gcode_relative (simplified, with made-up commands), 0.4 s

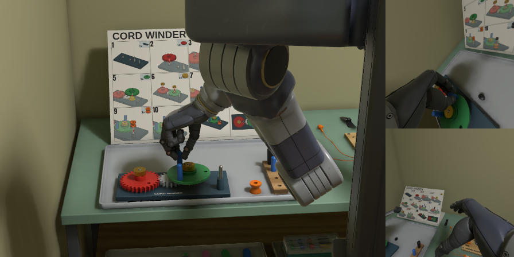R 567 -13 1089, 16 68 -72, 92 15 35, 96, tips 15 -12 123, 21 106 124, 4 106 125, -13 107 122, -28 104 102. L 499 376 876, 0 6 -100, -14 -99 -6, 2, tips 15 -39 125, 24 -56 126, 6 -56 126, -10 -43 56, -22 -42 51. Base. Camera -781 150 1499, 91 14 -40, 15 -99 -1

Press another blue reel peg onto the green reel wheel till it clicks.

T2 G91 G1 X0.2 Y-0.5 Z-0.2 A0.0 B0.0 C0.0 S9.9
T2 M100 (thumb) -0.5 12.3 2.4
T2 M100 (index) 1.6 -9.3 1.8
T2 M100 (middle) -0.1 -8.3 1.8
